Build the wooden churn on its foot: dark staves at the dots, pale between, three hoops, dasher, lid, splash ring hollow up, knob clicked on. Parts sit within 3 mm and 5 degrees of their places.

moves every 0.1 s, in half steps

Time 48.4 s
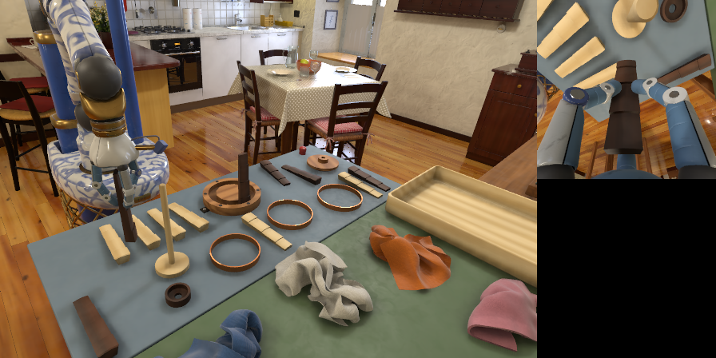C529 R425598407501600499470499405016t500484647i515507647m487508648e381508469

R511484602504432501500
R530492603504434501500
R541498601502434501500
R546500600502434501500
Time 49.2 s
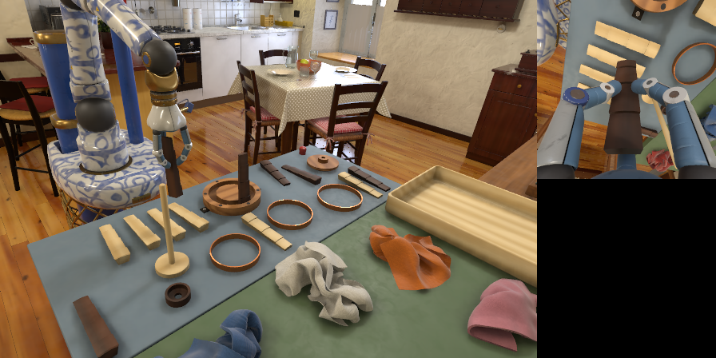C529 R440596450500600500562500421016t500484647i515507647m487508648e379502492

R546500599504438501500
R544500598504438500500
R544500598503436499500
R544498598502436501500
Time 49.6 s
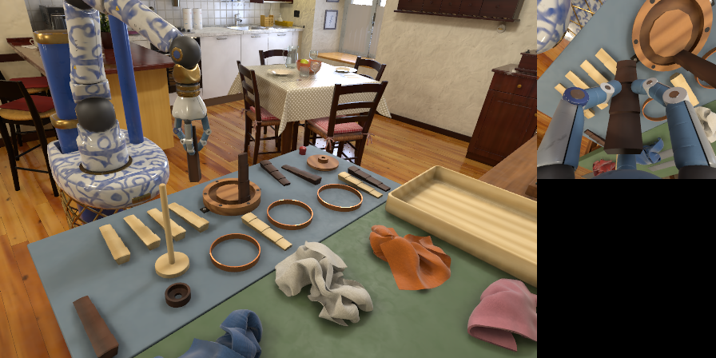C529 R450596471499600501591501458016t500484647i515507647m487508648e379502496

R546498599502438501500
R547500597503438499500
R544508593503440499500
R541518584502444501500
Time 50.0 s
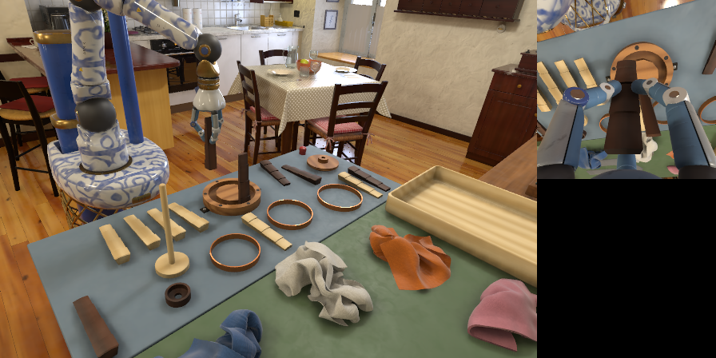C529 R459597492498600501600502503016t500484647i515507647m487508648e384502494

R529542554502464501500e540512462
R514562520501486498500e538514461
R504562501501496498500
R503548499
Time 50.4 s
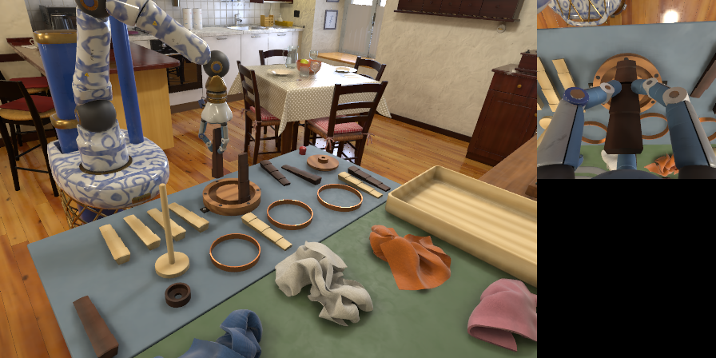C529 R462609497498600501599502515016t500484647i515507647m487508648e393505486

R501524498
R498508499
hold
hold
hold
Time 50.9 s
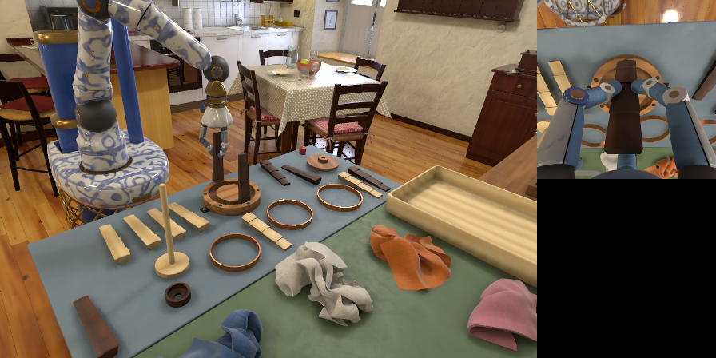C529 R462611497498600501599501515016t500484647i515507647m487508648e394506485

hold
R501500498498502499500
R503502497493502497500
R503504497489500494500
R501504498488500491500
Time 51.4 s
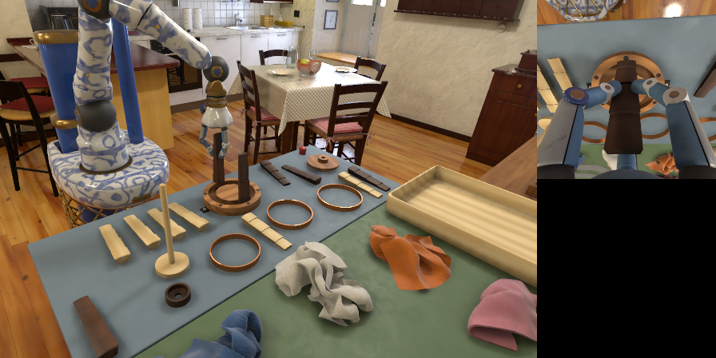C529 R463612496501600497599500514016t500484647i515507647m487508648e394506487

R497504501490500492500
R499502504492500493500
R499504502493500495500
hold
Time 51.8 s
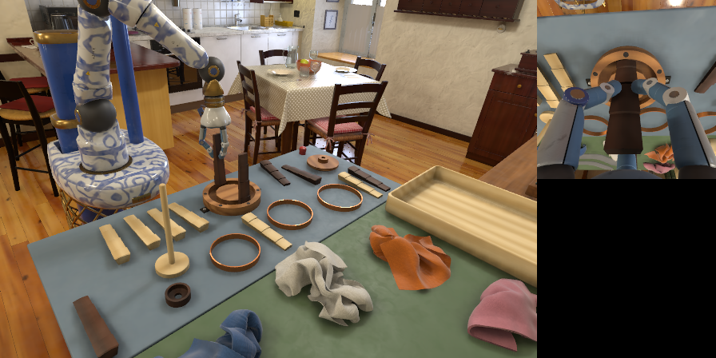C529 R463613496505599491599496514016t500484647i515507647m487508648e393505489

R497502501
R497502503
R497502503
hold
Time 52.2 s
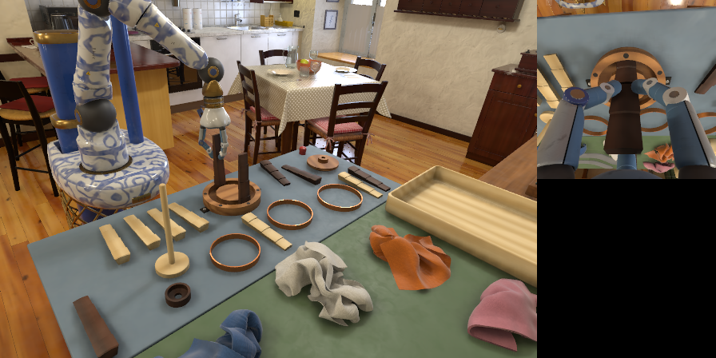C529 R462613497506599490599496514016t500484647i515507647m487508648e393505490

R498502499
R501504498504500501500
R504506495507500505500t500501500i498500500m502499499
R507506492506500507500t500502499i497501500m503498498
